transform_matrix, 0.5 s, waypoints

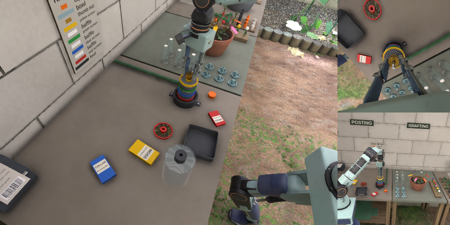R 530 -326 162, 0 1 -100, 92 -39 0, 32. Base. Camera 468 301 666, 13 -62 -78, -95 -30 8
matrix: 0.389 0.921 0.002 0.530 0.921 -0.389 0.007 -0.326 0.007 -0.001 -1.000 0.162; gripper: 0.032
base: 0.000 0.000 0.000

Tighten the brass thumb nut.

matrix: 0.998 0.060 0.001 0.530 0.060 -0.998 0.004 -0.326 0.001 -0.004 -1.000 0.161; gripper: 0.024
